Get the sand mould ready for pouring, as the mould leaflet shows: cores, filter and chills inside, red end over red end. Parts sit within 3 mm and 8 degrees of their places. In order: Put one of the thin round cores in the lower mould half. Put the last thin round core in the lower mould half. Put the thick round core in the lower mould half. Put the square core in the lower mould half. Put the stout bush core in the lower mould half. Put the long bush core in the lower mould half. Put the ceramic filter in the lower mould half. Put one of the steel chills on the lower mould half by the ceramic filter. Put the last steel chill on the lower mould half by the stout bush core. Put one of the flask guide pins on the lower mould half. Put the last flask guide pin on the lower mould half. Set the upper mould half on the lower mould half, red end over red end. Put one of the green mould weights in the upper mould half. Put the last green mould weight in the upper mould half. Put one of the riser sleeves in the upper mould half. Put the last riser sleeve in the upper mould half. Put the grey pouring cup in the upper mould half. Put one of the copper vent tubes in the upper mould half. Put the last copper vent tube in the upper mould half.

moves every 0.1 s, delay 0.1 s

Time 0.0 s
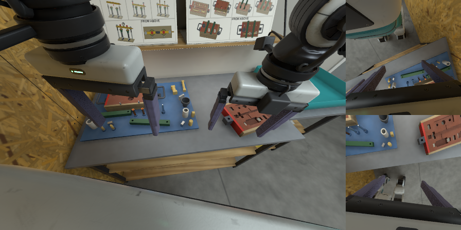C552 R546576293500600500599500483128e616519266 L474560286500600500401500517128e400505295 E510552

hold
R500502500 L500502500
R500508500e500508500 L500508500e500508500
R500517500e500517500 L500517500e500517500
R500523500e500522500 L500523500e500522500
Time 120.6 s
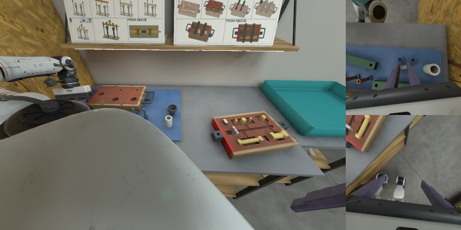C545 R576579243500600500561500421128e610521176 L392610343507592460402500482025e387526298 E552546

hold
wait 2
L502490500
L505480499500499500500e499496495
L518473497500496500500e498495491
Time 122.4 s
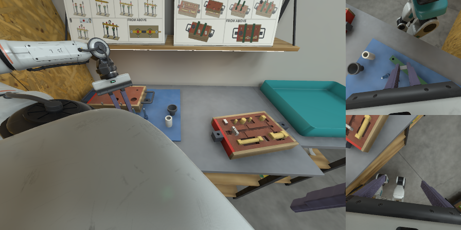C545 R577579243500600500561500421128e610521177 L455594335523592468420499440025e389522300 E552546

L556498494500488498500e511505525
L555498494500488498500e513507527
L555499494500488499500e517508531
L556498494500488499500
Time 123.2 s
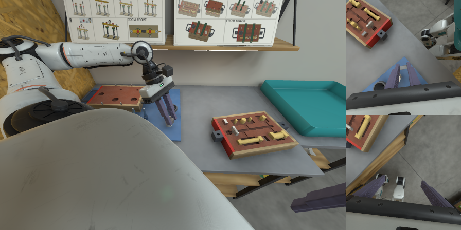C545 R576578243500600500561500421128e610521177 L503592329533592478446500416025e405530328 E552546

L555498494500488499500
L555498494500488499500
L554498494500488499500e554521525
L554498494500488499500e556516520
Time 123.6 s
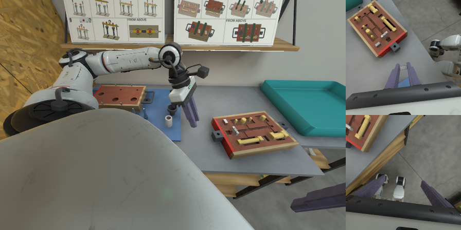C545 R576578243500600500561500421128e609521177 L527591326537592484461499408025e425541343 E552546

L554498494501488499500
L554498494501489499500
L553498494500489500500
L553498495500488500500
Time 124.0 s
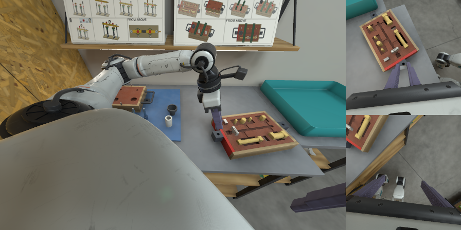C545 R576579243500600500561500421128e609521177 L551590323539591491477500403025e451548350 E552546

L553498495500488499500
L553498494501488499500
L553500494501488499500
L554502495500488499500
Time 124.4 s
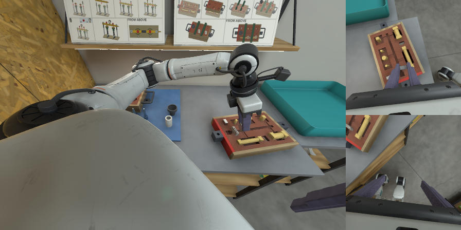C545 R576579243500600500561500421128e610521177 L574590320540592498495500400025e477549348 E552546

L553505495500489499500
L549511495500489499500
L543517496501490499500
L527520499501494499500
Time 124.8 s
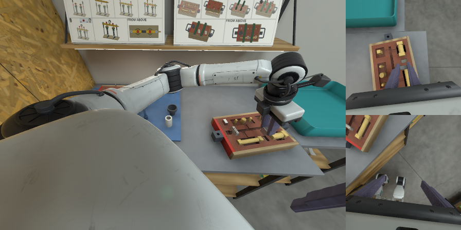C545 R576579243500600500561500421128e609521177 L596593318540592504512500401025e499549340 E552546

L512520500
L503512502
L500504501
hold
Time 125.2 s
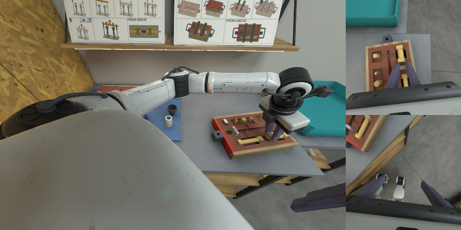C545 R576579243500600500561500421128e610521176 L602599317540591507516500401025e504552335 E552546

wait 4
L500501500
L500503501
L500504501
L500504501
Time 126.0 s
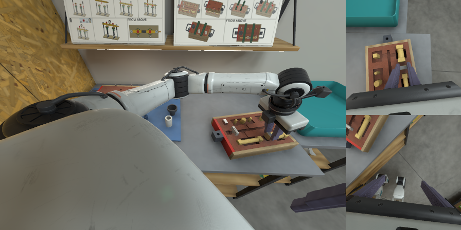C545 R576579243500600500561500421128e609521177 L602600317540591506515500401025e504552336 E552546

L500504500
L500505500
L500504500
L499504500
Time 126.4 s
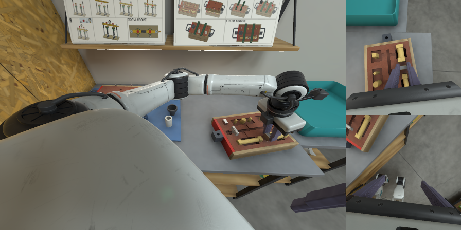C545 R576579243500600500561500421128e609521177 L602602318540591507515500401025e504553336 E552546

L499505500
L500505500
L500503500
hold
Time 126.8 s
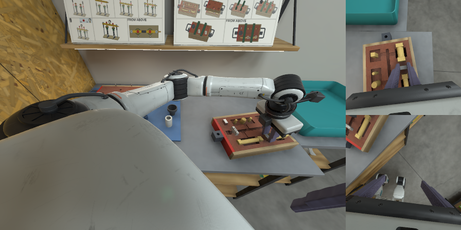C545 R576579243500600500561500421128e609521177 L602604318540591507515500401025e503554336 E552546

hold
L500502500500499500510
L500502500500499500509
hold
hold
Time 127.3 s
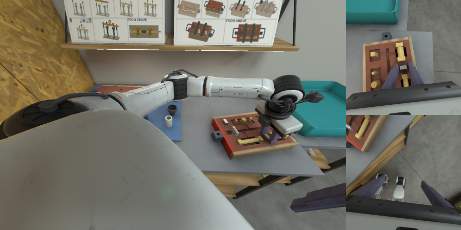C545 R576579243500600500561500421128e610521177 L602605318540591507516500401035e503554336 E552546

L500495500
L499487500500501500500
L495478501
L488470503
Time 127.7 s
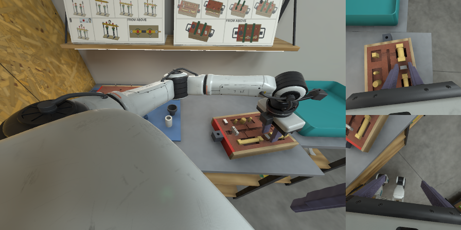C545 R576579243500600500561500421128e609521177 L601601318540591506515500401034e503553336 E552546

L476469506500500501489
L462475508
L453483511499499502500
L449489512499499503500
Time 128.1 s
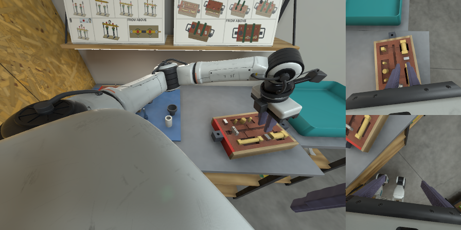C545 R576579243500600500561500421128e609521177 L589589321540591507516500401023e496548341 E552546

L447495512499500503500
L446499512499500503500
L446500512499500503500
L446500512500499503500
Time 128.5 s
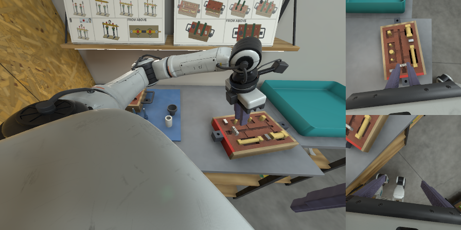C545 R576579243500600500561500421128e610521176 L566586326537593506516500401023e477548348 E552546

L446501512500499504500e448493505
L446501512499500504500
L446502512499500503500
L446502513499500503500
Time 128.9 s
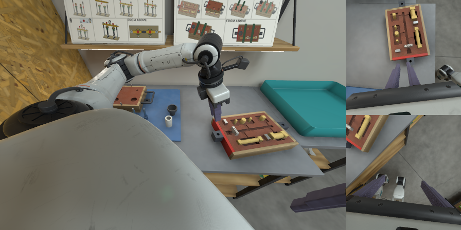C545 R576579243500600500561500421128e610521176 L542587331534594506517500401023e454545351 E552546

L447501513499500503500
L447501512499499503500
L447500512499499503500
L446500512500500503500
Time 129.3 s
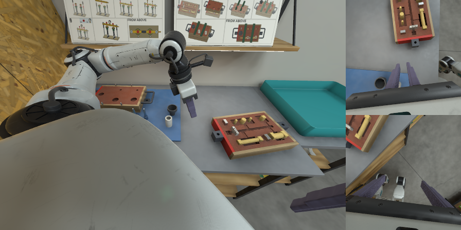C545 R576579243500600500561500421128e610522176 L519587337531595506518500402023e429540344 E552546

L446501512500500503500
L447501512499499503500
L447500512499499503500e460484458
L447500512499500503500e465488457
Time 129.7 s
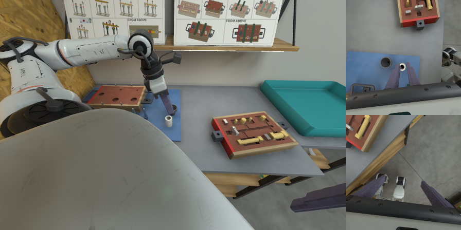C545 R576579243500600500561500421128e610522176 L496587342527596505519500402023e406531329 E552546

L447500512e471489456
L447501513500500503500e475492458
L447502513500499503500
L447503512499499503500
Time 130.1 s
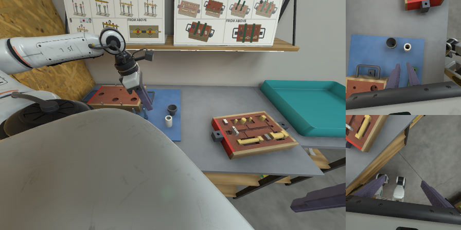C545 R576579243500600500561500421128e610521177 L472587348525597505519500402023e392526309 E552546

L449506512
L451510512500500503500
L460513509
L475515506
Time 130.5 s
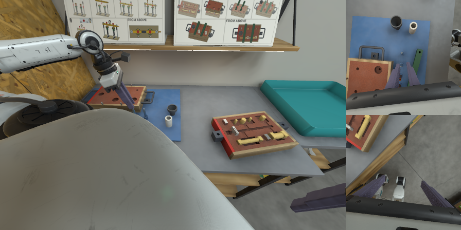C545 R576579243500600500561500421128e610521176 L451591353522597504520500402023e386524295 E552546

L488512503
L495506501
L499501500500499501500
hold
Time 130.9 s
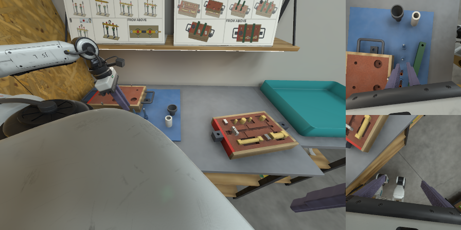C545 R576579243500600500561500421128e610521176 L446595354521598504520500402023e385524291 E552546

hold
hold
L509506502e502504509
L516513504e503505515
